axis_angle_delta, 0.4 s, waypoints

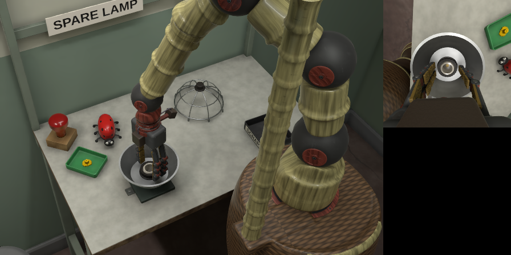R 346 300 88, -1 0 -100, 95 33 -1, 65. Camera -504 625 1241, 60 -32 -74, -43 -90 4

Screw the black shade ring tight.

position: 0.0 0.0 0.0; rotation: 0.00 0.00 1.00 50.8
